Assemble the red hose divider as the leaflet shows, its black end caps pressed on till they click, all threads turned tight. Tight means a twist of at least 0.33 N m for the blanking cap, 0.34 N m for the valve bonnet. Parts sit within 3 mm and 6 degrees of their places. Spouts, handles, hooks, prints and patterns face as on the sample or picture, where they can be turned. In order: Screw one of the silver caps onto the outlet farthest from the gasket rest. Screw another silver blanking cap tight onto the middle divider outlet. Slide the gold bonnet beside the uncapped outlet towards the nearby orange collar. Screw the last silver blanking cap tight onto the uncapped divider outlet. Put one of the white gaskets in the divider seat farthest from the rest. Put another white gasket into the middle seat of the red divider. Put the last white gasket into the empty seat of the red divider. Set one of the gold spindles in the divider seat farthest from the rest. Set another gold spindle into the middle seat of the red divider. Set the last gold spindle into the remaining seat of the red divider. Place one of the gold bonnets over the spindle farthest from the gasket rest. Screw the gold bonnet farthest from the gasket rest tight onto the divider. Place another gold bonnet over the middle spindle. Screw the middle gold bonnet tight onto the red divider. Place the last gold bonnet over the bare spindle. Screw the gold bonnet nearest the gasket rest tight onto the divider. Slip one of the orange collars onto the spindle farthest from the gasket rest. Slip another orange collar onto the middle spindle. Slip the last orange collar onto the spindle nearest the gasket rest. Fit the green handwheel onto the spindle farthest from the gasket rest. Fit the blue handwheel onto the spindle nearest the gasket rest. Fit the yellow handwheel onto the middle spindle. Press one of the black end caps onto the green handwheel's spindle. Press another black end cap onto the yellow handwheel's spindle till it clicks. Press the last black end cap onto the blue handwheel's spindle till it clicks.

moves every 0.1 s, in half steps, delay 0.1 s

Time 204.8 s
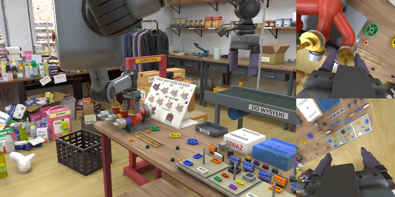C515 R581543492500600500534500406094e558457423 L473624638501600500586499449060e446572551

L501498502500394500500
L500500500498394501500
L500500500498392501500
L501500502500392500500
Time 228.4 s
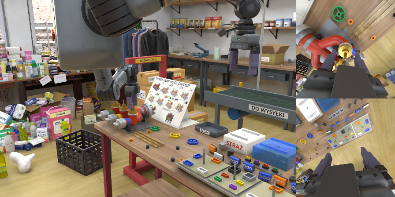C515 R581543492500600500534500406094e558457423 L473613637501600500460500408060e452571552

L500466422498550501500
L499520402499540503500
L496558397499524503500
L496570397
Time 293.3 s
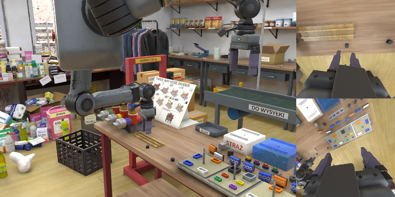C515 R581543492500600500534500406094e558457424 L495634576499600501539501408032e428574516

L501538502
L501518502
hold
hold
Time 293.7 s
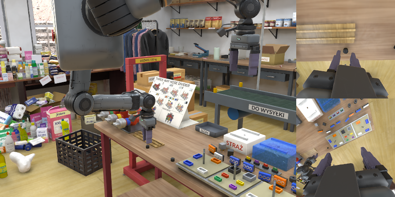C515 R581543492500600500534500406094e558457423 L495644575500600500540500409032e427574518

hold
L500508500
L500516500
L500526500
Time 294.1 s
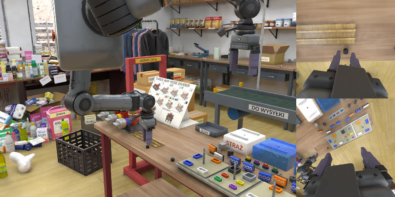C515 R581543492500600500534500406094e558457423 L495646575500600500540500409032e427574518

L500530500
L500526500
L500518500
L500510500
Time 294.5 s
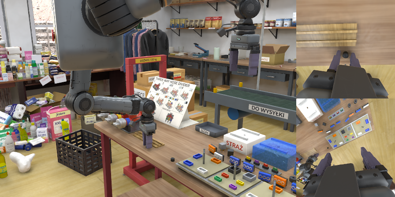C515 R581543492500600500534500406094e558457423 L495651575500600500540500408032e427575520

hold
L500500500
L500500500500500500468
hold
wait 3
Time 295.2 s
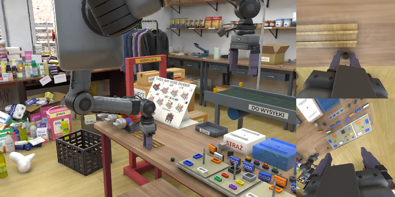C515 R581543492500600500534500406094e558457423 L495652576500600500540500409030e427575521

hold
hold
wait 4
Le497500513
Le495500522
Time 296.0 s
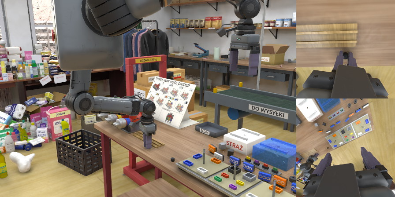C515 R581543492500600500534500406094e558457423 L495652576500600500540500408018e427575521

Le496500524
Le498500523
Le498500528
Le497500530
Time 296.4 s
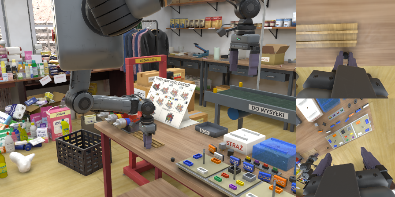C515 R581543492500600500534500406094e558457423 L495652576500600500540500409018e425575526

Le499498534
Le498496537
Le497496539
L502500499e497494544
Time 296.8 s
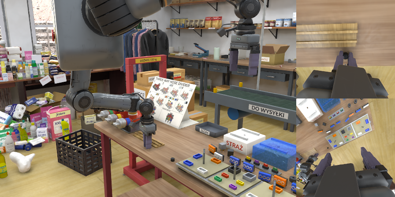C515 R581543492500600500534500406094e558457423 L495652576500600500540500409018e424574534

Le497492548
Le497488553
Le496486555
Le496482560
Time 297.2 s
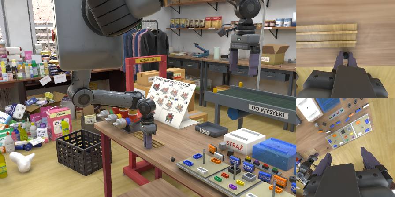C515 R581543492500600500534500406094e558457423 L495652575500600501540500408018e422572545

Le496480564
Le498476563
Le500472564
Le503470565
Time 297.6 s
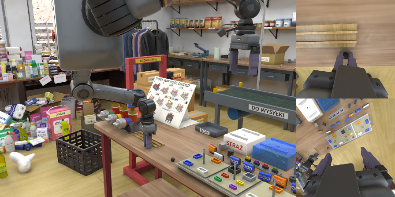C515 R581543492500600500534500406094e558457423 L495652576500600501540501409018e421568559

Le507468564
Le509466560
Le513464558
Le516464555
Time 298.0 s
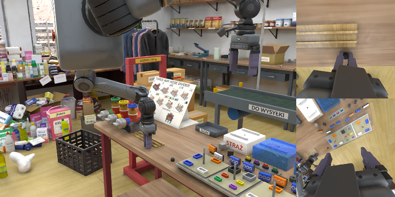C515 R581543492500600500534500406094e558457423 L495652576500600500540500409018e422560573

Le518464551
Le521462548
L500498500e523464542
L500488500e514474529
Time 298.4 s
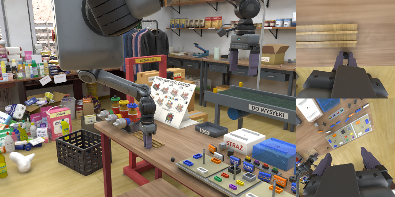C515 R581543492500600500534500406094e558457424 L495652576500600500540500409018e427552584

L500474500e502484517
L500448500e496478520
L499424507500498500500e495464531
L491410527498480501500e489452537
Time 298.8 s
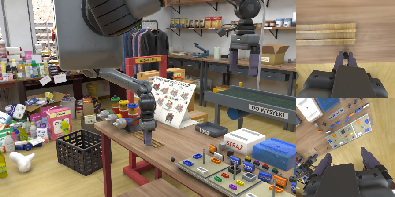C515 R581543492500600500534500406094e558457423 L495646575500600500540500409018e427547590

L479406548498458501500
L466418572501448502500
L458438592501444502500e459434529
L456450600498442501500
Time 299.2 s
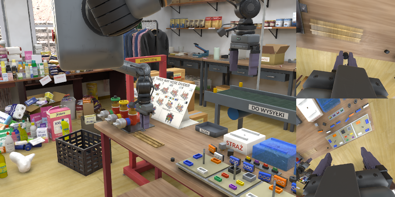C515 R581543492500600500534500406094e558457423 L491626586500600501563500422018e422534599

L455454603500440500500
L455454604500442500500
L456458600500444500500
L462464586500452500500
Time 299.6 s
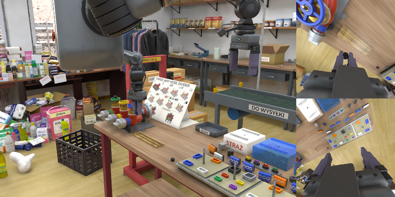C515 R581543492500600500534500406094e558457423 L480615608500600500591500458018e414516605

L471470568500462500500e496440511
L475474559502466499500e486482498
L472472565503462501500e475510490
L460464582501452502500e477514489
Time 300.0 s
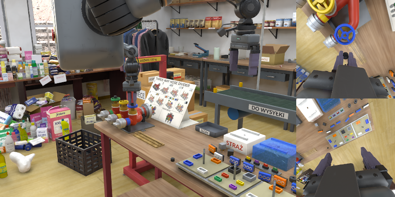C515 R582543492500600500534500406094e558457423 L474608625500600500599500489018e412503607

L455458598500446500500e489502496
L454458605500444500500
L459474594501454502500
L469500578501474502500
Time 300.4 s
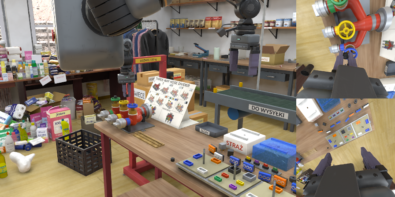C515 R581543492500600500534500406094e558458423 L464600645500600499596500529018e409504606

L477520558502492499500
L486526531502498499500
L495524507e531470509
L502514499
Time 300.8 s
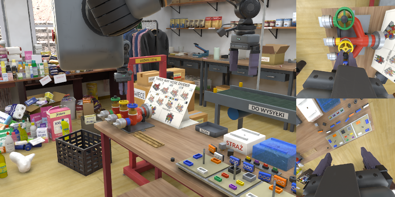C515 R581543492500600500534500406094e558457423 L458602658500600500591501541018e419492610

hold
hold
hold
Re502500499 L499508498e500508500
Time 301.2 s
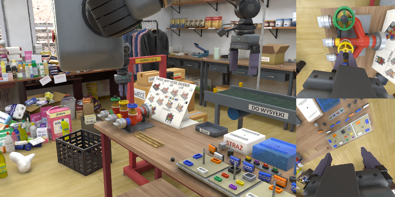C515 R581543492500600500534500406094e558458423 L459604658500600500591500541018e421492610

L498516501e505510502
L496520500500502500500e507510501
L500512500
hold
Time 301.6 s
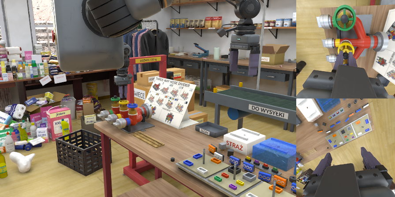C515 R581543492500600500534500406094e558458423 L458607658500600500592501540018e422493610

hold
L500498500500512500500
L500496500500524500500
L501496502500530500500
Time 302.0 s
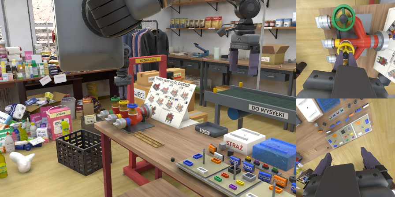C515 R581543492500600500534500406094e558458423 L458607658500600500593500536018e421493610

L501496502500534500500
L501496502500536500500e500494500
L500498500500534500500
L500498500500526500500
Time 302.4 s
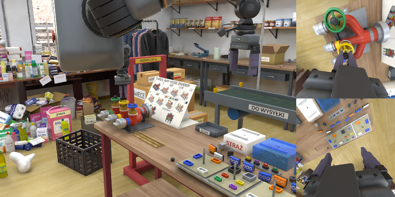C515 R581543492500600500534500406094e558458423 L458606658500600500599500512018e421493610

L500498500500518500500
L500498500500510500500
hold
hold
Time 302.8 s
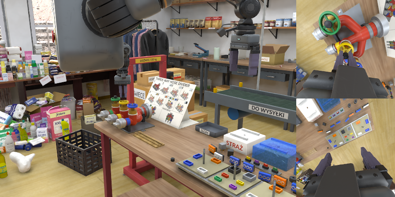C515 R581543492500600500534500406094e558458423 L459606658500600500600500497018e421493610

L500510500
L501522502
L501522502
L500518500
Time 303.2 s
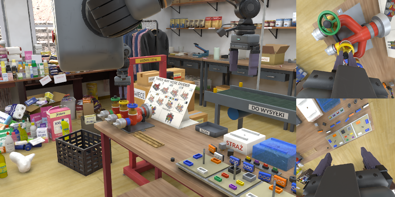C515 R581543492500600500534500406094e558458423 L459608658500600500600500497018e424492611

hold
hold
hold
L500500500
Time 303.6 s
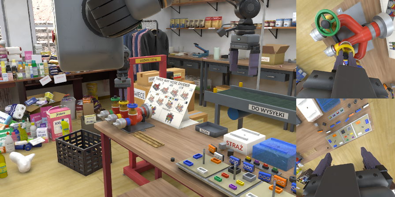C515 R581543492500600500534500406094e558458423 L458610658500600500600500497018e426491611

L500502500
L500510500
L501516502
L500520500e524494504
L501528502e529498506
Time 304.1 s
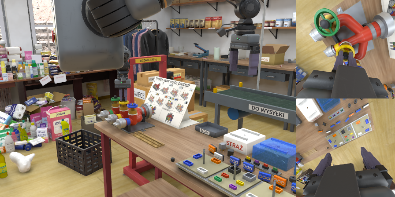C515 R581543492500600500534500406094e558458423 L458611658500600499600500497018e428491611

Le523502502
L498528501
hold
hold
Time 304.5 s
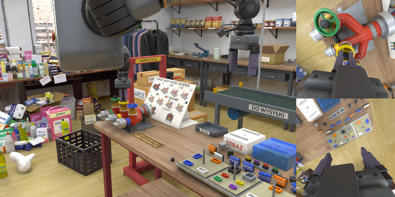C515 R581543492500600500534500406094e558458423 L458611658499600498600501497018e431489612

L498514501
L500502500504500498511
L501500502
L501500502
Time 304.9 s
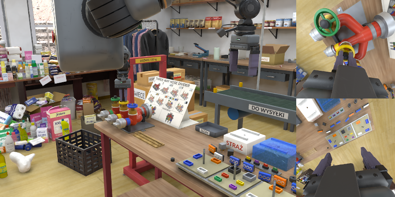C515 R581543492500600500534500406094e558458423 L459611658500600499600500497018e429490612

hold
L501500502502500499500
hold
hold
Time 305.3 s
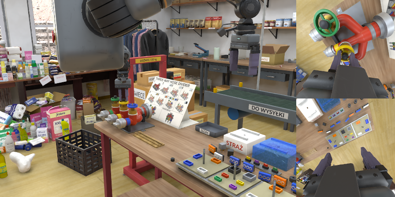C515 R582543492500600500533500406094e558458423 L459611659500600500600500497029e429490612

hold
R500500500
R500492500e500490500 L500490500e498490501
R500476500e500476500 L500474500e498474501
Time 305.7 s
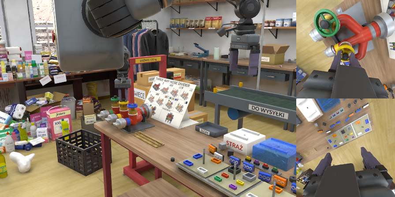C515 R581542492500600500534500406094e558458423 L458611658500600500600500497029e429490611

R501460502e500462500 L500460500e496464500
R500450500e500454500 L500452500e493458499
R500448500e498452501 L500448500e493454499
R500456500e500458500 L500454500e497456499
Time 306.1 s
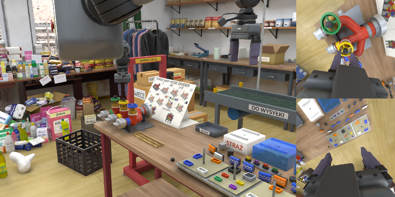C515 R581533492500600500534500406094e557450423 L459601659500600500600500497029e427482611

R500460500e500460500 L500460500e500458500
R499462498e500460500 L499464498e503460501
R500472500e503464501 L500470500e510460502
R500488500 Le512478501
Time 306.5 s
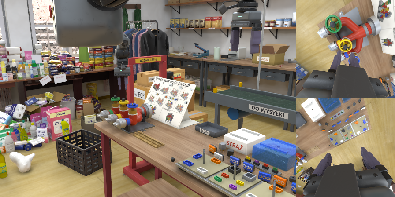C515 R581524492500600500534500406094e557441423 L459592658500600500600500497029e427473611

hold
hold
hold
hold
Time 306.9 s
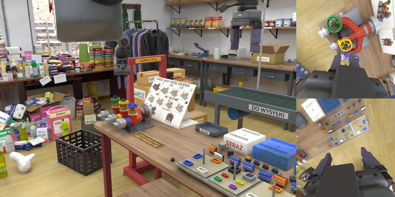C515 R581523492500600500534500406094e558438423 L458592659500600500600500497029e429470611

L503500487500502500503
L506502471500506500500
L509504446500510500500
L513510422500514500500
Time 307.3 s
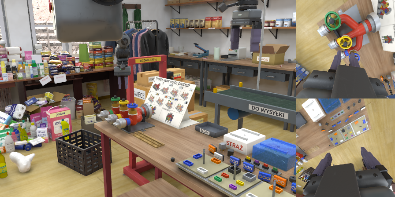C515 R581523492500600500534500406094e558438423 L459592654500600500600500494031e426470611

L521512398500520500500e404592467
L522512382500524500500e426576467
L519512384501524502500e454548474
L531516387500526500500e481536485
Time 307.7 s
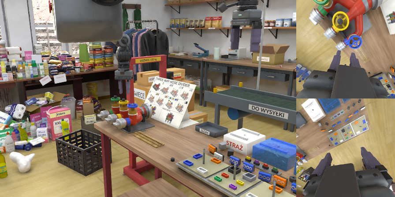C515 R581523492500600500534500406094e558438423 L463594631500600501598501478032e408485605

L540522396499524498500e509516500
L538526410498520501500e526514507
L541528420498518501500e527540500
L548534421499518498500
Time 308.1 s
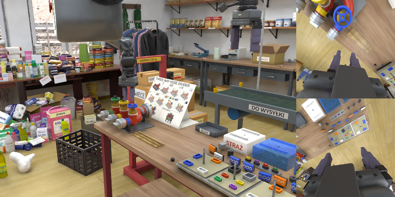C515 R581523492500600500534500406094e558438423 L472599609499600501592501461032e408491604

L553538423499520498500
L560540419500522500500
L569544415500524500500
L570548412500524500500
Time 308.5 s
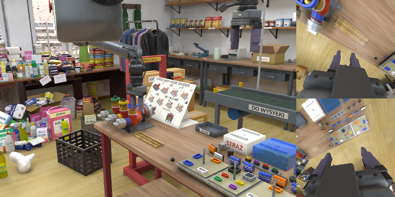C515 R581523492500600500534500406094e558438423 L484608591500600501585500447032e414510599

L570548412500524500500
L569548410500526500500
L570550412500526500500
L569550413500524500500
